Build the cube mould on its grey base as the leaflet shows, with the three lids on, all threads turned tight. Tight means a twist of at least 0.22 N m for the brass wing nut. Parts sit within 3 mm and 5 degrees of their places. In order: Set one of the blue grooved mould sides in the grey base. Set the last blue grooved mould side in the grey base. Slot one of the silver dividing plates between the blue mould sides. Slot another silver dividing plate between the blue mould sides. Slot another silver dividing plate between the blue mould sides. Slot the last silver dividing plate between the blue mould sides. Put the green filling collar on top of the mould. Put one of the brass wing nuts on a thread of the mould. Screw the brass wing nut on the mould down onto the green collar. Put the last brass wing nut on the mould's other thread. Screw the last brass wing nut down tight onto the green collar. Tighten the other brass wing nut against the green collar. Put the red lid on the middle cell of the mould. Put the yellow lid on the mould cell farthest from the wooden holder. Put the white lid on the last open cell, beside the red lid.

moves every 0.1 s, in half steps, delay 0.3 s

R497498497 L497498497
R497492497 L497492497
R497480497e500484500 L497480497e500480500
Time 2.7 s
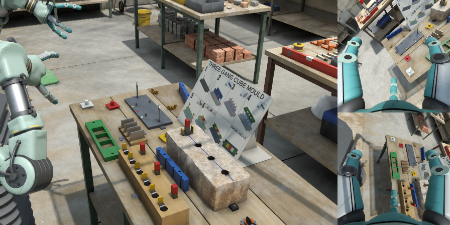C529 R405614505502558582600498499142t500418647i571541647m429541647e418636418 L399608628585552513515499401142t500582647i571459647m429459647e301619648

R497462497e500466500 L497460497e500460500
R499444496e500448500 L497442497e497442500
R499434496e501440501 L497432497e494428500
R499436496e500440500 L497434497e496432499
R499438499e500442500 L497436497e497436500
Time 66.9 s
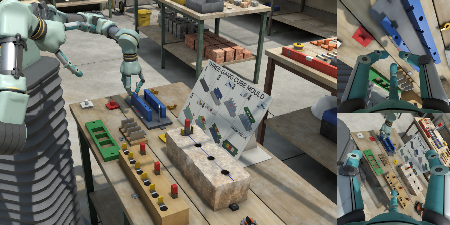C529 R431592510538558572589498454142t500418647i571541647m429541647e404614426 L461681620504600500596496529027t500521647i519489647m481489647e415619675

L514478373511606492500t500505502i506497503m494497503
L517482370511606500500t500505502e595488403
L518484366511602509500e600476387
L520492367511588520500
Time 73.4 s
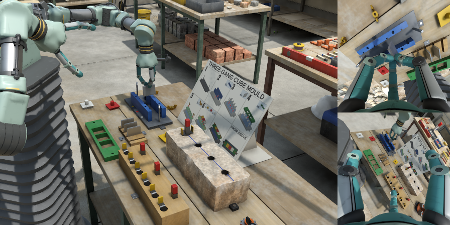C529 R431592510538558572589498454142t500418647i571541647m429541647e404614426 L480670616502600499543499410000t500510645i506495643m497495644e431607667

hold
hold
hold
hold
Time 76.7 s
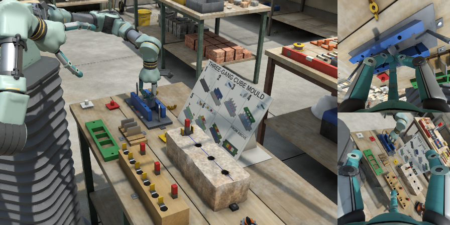C529 R431592510538558572589498454142t500418647i571541647m429541647e404614426 L481687617496600504546506411000t500510645i506495643m497495644e433614663

L497512500
L497512500
L497510500
L497508500
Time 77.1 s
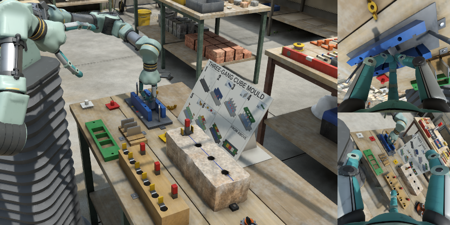C529 R431592510538558572589498454142t500418647i571541647m429541647e404614426 L481689617496600504546505411000t500510645i506495643m497495644e433615663

L497506500
hold
hold
hold
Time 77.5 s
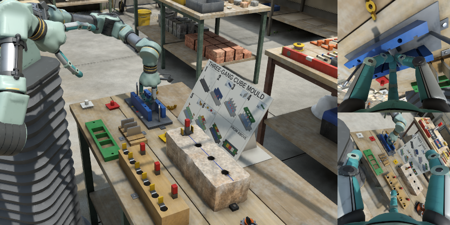C529 R431592510538558572589498454142t500418647i571541647m429541647e404614426 L481691617496600504546505411000t500510645i506495643m497495644e433616662

L499500499
L499504499
L499506499
hold
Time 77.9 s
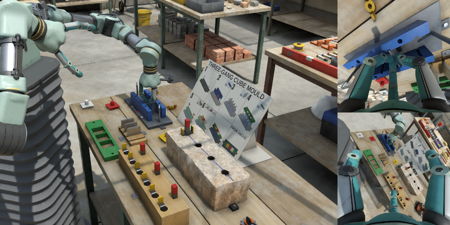C529 R431592510538558572589498454142t500418647i571541647m429541647e404614426 L481692617496600504546505411000t500510645i506495643m497495644e433617662

Lm531521466
L499498499
hold
hold
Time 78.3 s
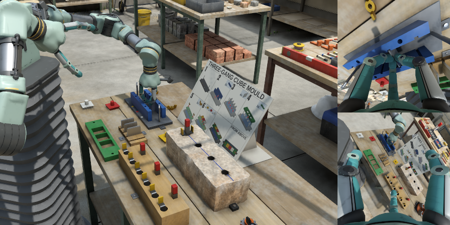C529 R431592509538558572589498454142t500418647i571541647m429541647e404614426 L481692617497600504546505411000t500510645i506495643m497495644e433617662

L497498500
hold
hold
Lt500478486i476515480m524516478
L497496500t500493497i492505496m508505495
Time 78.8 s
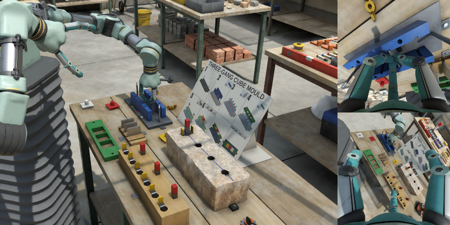C529 R431592510538558572589498454142t500418647i571541647m429541647e404614426 L481692617496600504546506411000t500510645i506495643m497495644e433617662

L497494500t500501500i501500500m499500500
L497492500t500502500i502499500m498499500
L499480499t500503499i502498499m498499499
L497464497t500502499m498499499
L495448491500500497500i501500500m498499500
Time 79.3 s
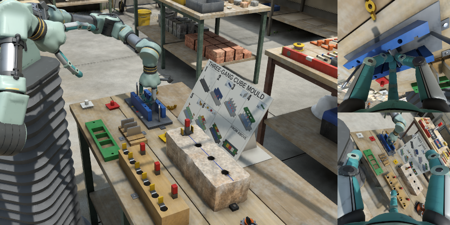C529 R431592510538558572589498454142t500418647i571541647m429541647e404614426 L481692617497600504546505411003t500512646i507495644m495494645e433617662

L489440480500500492500t500502501i503499502m494498501
L483440453499500479500t500502501i504499503m493498502
L475442425498502469500t500502501i504498502
L464450393494502465500i503499501m496499501
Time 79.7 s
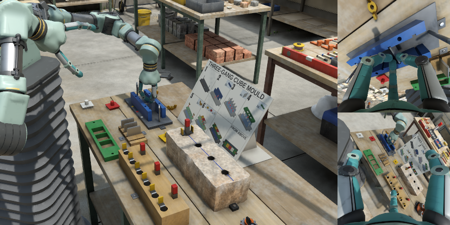C529 R431592510538558572589498454142t500418647i571541647m429541647e404614426 L481688617497600504546505411008t500515645i509493643m493493644e433615663

L456458370492504469500i503499501
L453472356490502484500
L455482352492504500500t500501500
L460494361495502518500
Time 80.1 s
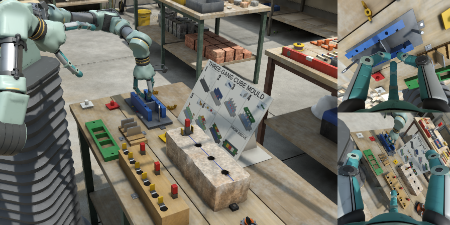C529 R431592510538558572589498454142t500418647i571541647m429541647e404614426 L478678607512599503546498411017t500517646i513492646m486491646e433613664

L466506375499502528500
L471520400504502530500
L476530426502500523500
L484540457501500513500
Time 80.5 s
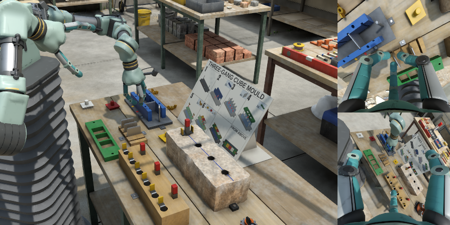C529 R431592510538558572589498454142t500418647i571541647m429541647e404614426 L471675583516599498544491411019t500517646i515491647m485491646e442617651

L490542481500500506500
L496532496
L499518501
hold
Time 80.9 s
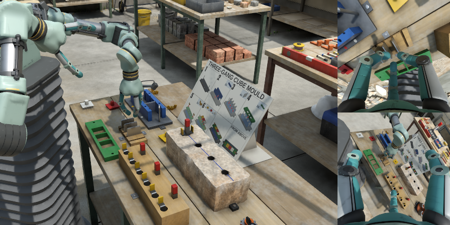C529 R431592509538558572589498454142t500418647i571541647m429541647e404614426 L466680568501600500544499410019t500518646i515491647m485491646e450621637

hold
hold
hold
hold
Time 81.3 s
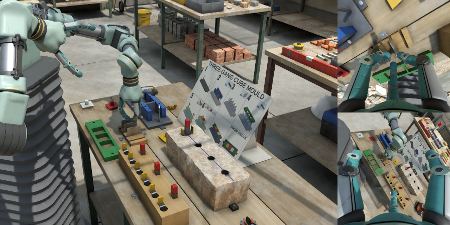C529 R431592509538558572589498454142t500418647i571541647m429541647e404614426 L466684567501600500544499410019t500518646i515491647m485491646e449624636

hold
L499498501
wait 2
L499510501t500501500i502499500m498500500
L499524501
L499538501m499500500
L499542501
L499538501
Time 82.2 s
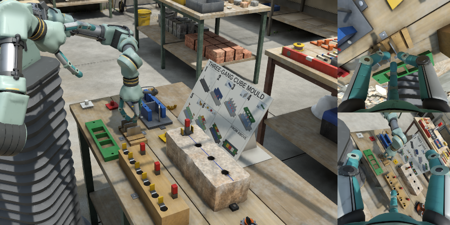C529 R431592509538558572589498454142t500418647i571541647m429541647e404614426 L466684567501600500544499410020t500518646i515491647m485491646e449624636

L499530501499500501500
L497518500
L497506500
hold
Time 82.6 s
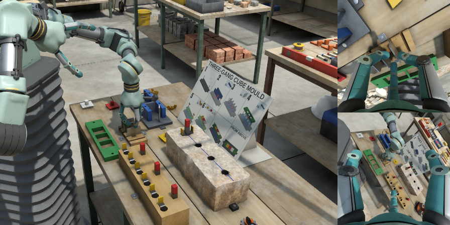C529 R431592509538558572589498454142t500418647i571541647m429541647e404614426 L466691568501600500544499410022t500519646i517490647m484491646e448627636

hold
Lt500496500i496502500m503502500
Li496503500m504502500
Lt500495500i496503500m504502500
Lt500495500i495503500m504502500
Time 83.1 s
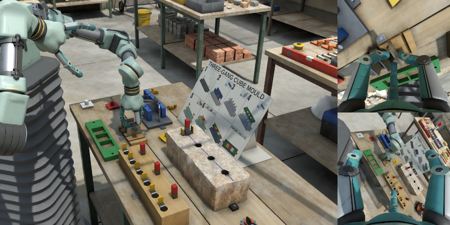C529 R431592509538558572589498454142t500418647i571541647m429541647e404614426 L466694568500600499544499410022t500519646i517490647m484491646e447629636

Lt500496500i495503500m504502500
Lt500501500i495503500m504503500
Lt500501500i500500499m505503500
Lm505503499
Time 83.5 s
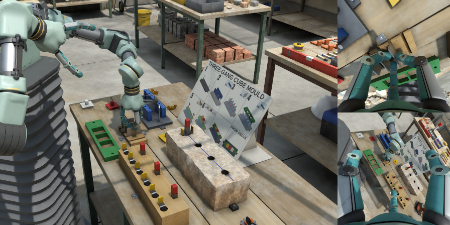C529 R431592509538558572589498454142t500418647i571541647m429541647e404614426 L466694568500600499544499410012t500513647i512493647m488493647e447629636

Lm505503499
Lt500493497i492505496m508505495
Lt500480489i476514484m522514483
Lt500469479i466520469m532520468
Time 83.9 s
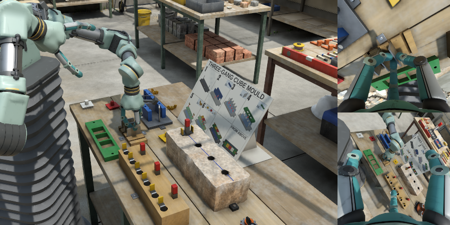C529 R431592509538558572589498454142t500418647i571541647m429541647e404614426 L466694568500600499544499410008t500514647i510494646m492495647e447629636

L497496500t500468477i465520465m534521463
L497480500
L499460501
L500430511499500493500
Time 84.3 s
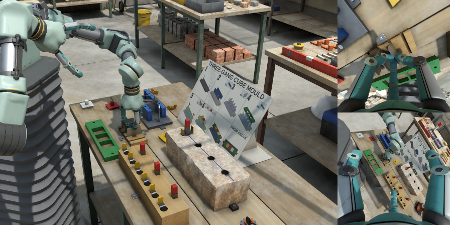C529 R431592509538558572589498454142t500418647i571541647m429541647e404614426 L466694568500600499544499410000t500511646i506496644m496496645e447629636

L500412523497500486500
L502402551496500476500e485450562
L503404575495500469500
L509414605499500467500
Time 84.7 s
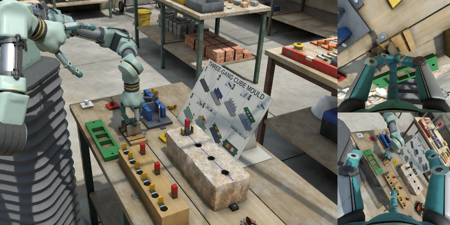C529 R431592509538558572589498454142t500418647i571541647m429541647e404614426 L466689568500600499544499410000t500510645i505495644m496496645e448626637

L510428623502500470500
L514444636506500480500
L516458640507500490500
L517474645508498506500
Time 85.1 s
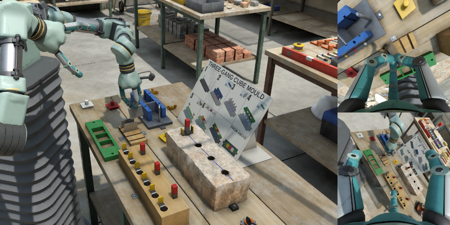C529 R431592509538558572589498454142t500418647i571541647m429541647e404614426 L468673579516599497543490410000t500510645i505495644m496496645e443617650

L520486645507498519500
L520500639504500530500
L517514625501500535500
L514528601497500531500
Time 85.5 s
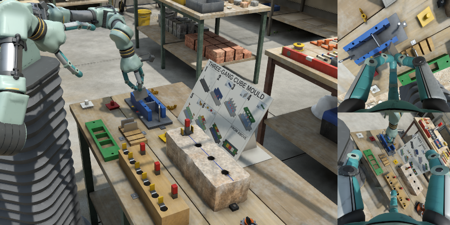C529 R431592510538558572589498454142t500418647i571541647m429541647e404614426 L471666602524597500542490410000t500510645i505495644m496496645e430608667

L510538574497500523500
L505544545
L501542521500500506500
L497530506
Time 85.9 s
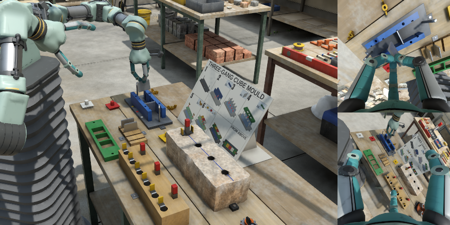C529 R431592510538558572589498454142t500418647i571541647m429541647e404614426 L474668624506600501544498410000t500510645i505495644m496496645e421603674

hold
L497504497
L499498499
hold
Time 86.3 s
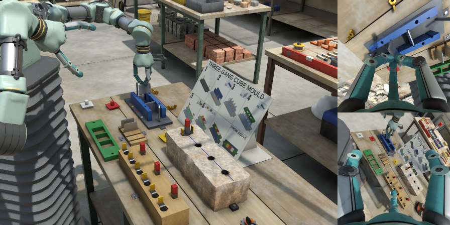C529 R431592510538558572589498454142t500418647i571541647m429541647e404614426 L475675630500600500544500410000t500510645i505495644m496496645e420605675

hold
hold
hold
hold
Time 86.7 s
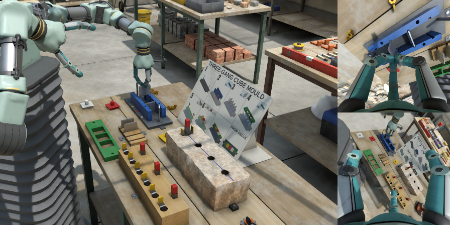C529 R431592510538558572589498454142t500418647i571541647m429541647e404614426 L475676630500600500544500410000t500510645i505495644m496496645e421606675

L497496497
L496496496
hold
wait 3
L499500499503500503500
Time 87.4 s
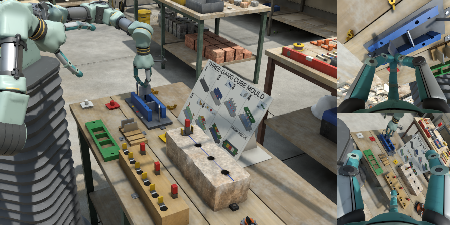C529 R431592510538558572589498454142t500418647i571541647m429541647e404614426 L474676630500600500544500410000t500510645i505495644m496496645e421606675

L499504499507502507500
L499508499508502506500
L499510499
L497512500
L497512500501500501500
L496512499
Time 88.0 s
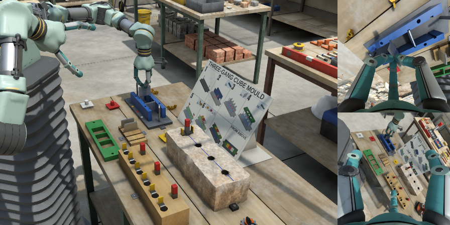C529 R431592510538558572589498454142t500418647i571541647m429541647e404614426 L475678630497600503543504410000t500510645i505495644m496496645e423606673

L497510497
L497510497
L497510497
L499510499
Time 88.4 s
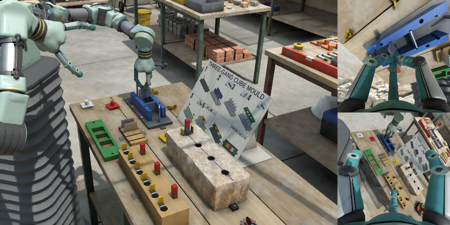C529 R431592510538558572589498454142t500418647i571541647m429541647e404614426 L475680630497600504543505410000t500510645i505495644m496496645e423607672

L499510499
L497512500
L496512499
L496512499
